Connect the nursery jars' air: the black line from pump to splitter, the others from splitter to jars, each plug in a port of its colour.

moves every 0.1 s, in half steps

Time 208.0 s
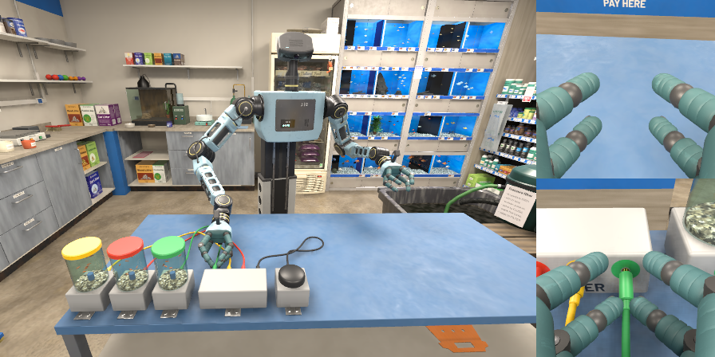C521 R462624404506533406400500494023t519481631i519520631m481510628r481491629e426573517 L633593484511533406401500488035t519526631i519474631m481474631r481526631e607582609

R503498463
R502498457
R501500453
R501500451
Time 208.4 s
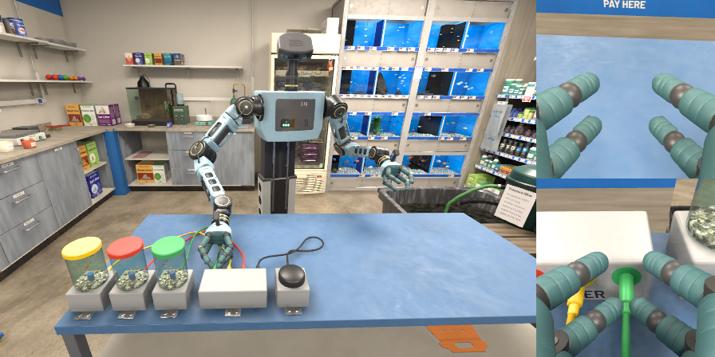C521 R463624402506534406400500494023t519481631i519520631m481510627r481491628e428573514 L633592485511532406401500488035t519526631i519474631m481474631r481526631e607582609

R500500458
R501500462
R498500474
R498498488
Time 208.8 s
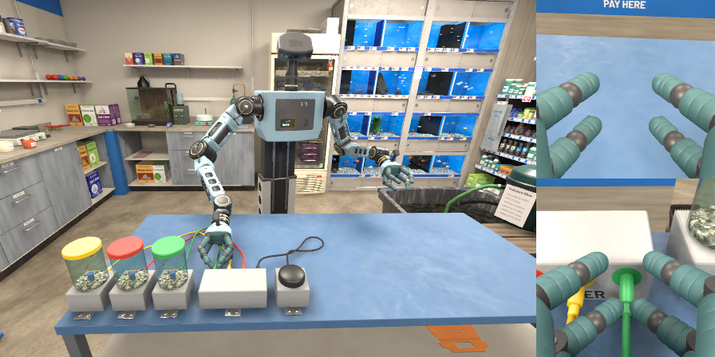C521 R463624402506535406400500494023t519481631i519520631m481510627r481491627e428573513 L634592486511532406401500488035t519526631i519474631m481474631r481526631e607583609

R498498500
R497498508
R497498510
R500498512
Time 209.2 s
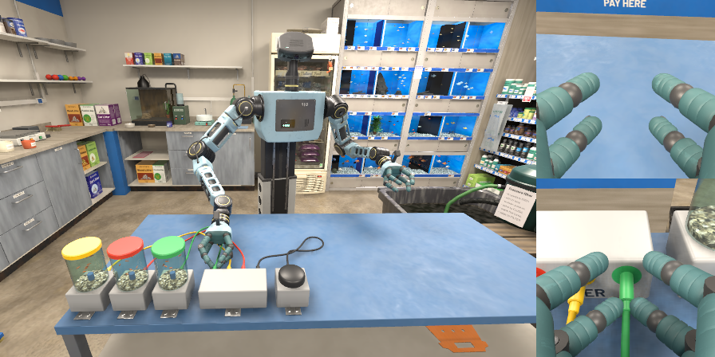C521 R463624403506534406400500494023t519481631i519520631m481510628r481491628e427573515 L634593484512533406401500488035t519526631i519474631m481474631r481526631e607582609

hold
hold
hold
hold
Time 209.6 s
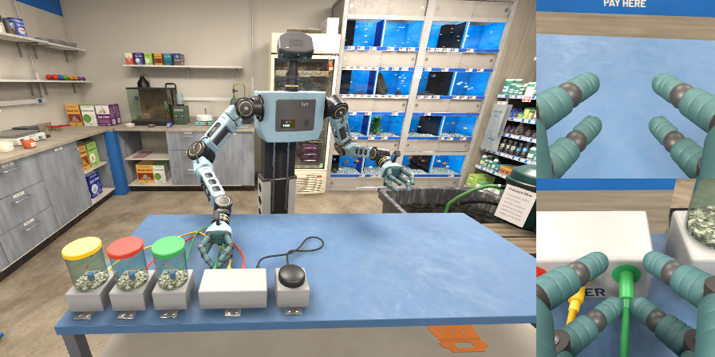C521 R463623403506533406400500494023t519481631i519520631m481510628r481491629e426573516 L634593484512533406401500488035t519526631i519474631m481474631r481526631e607582609

R499498508t500493500i500506500m500519503r500482502
R500496512m500522503r500477502
R499490518m500525503r500474502
R499480524m500511501r500488501
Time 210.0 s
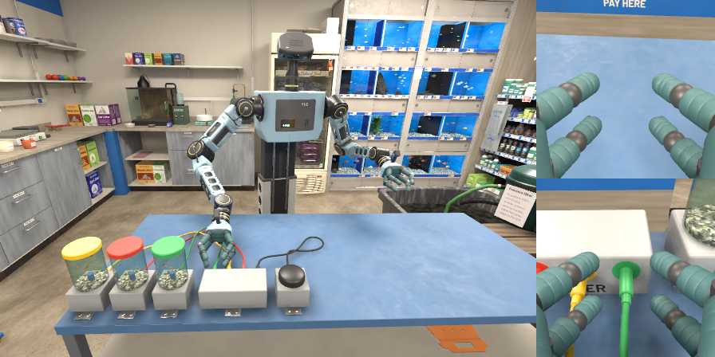C521 R462623405506533406400500494035t519474631i519525631m481530631r481470631e425573517 L633593484511533406401500488035t519526631i519474631m481474631r481526631e607582609

R497466537m500501500r500499500
R497450551m500495500r500505500
R494434572
R493422590
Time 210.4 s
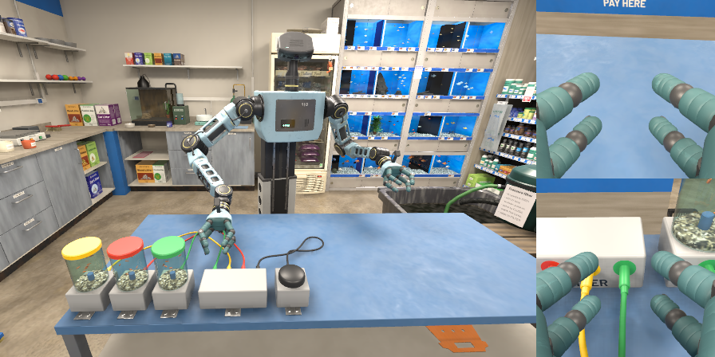C521 R462615413505533406400500494036t519474631i519526631m481527631r481473631e418567520 L634593484511533406401500488035t519526631i519474631m481474631r481526631e607582609

R495418604
R495420608
R498430601e451360485
R503444591e475338437
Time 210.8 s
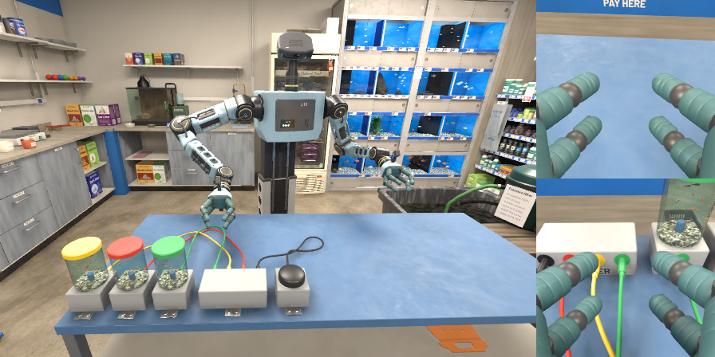C521 R460603430505533406400500494036t519474631i519526631m481526631r481474631e407548523 L633593484511533406401500488035t519526631i519474631m481474631r481526631e607582609

R506460574
R506472556
R503482536
hold
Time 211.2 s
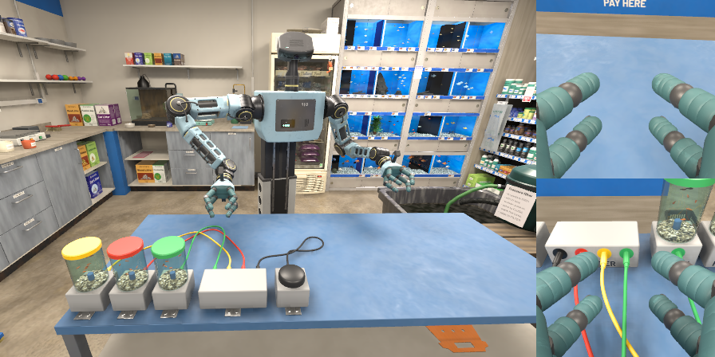C521 R461599437506533406400500494036t519474631i519526631m481526631r481474631e408526511 L634593484512533406401500488035t519526631i519474631m481474631r481526631e607582609

hold
hold
hold
hold
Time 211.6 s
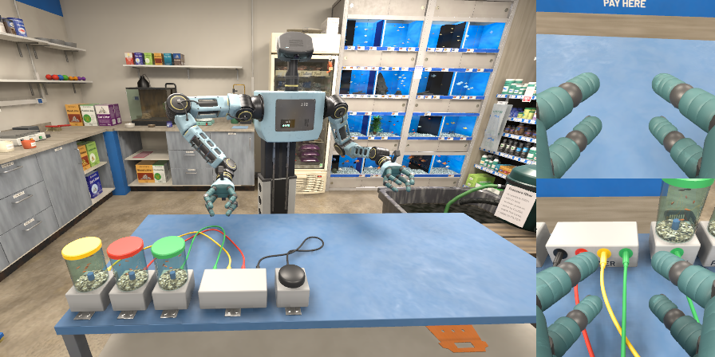C521 R460599438506533406400500494036t519474631i519526631m481526631r481474631e409524509 L633593484512533406401500488035t519526631i519474631m481474631r481526631e607582609

hold
hold
hold
hold
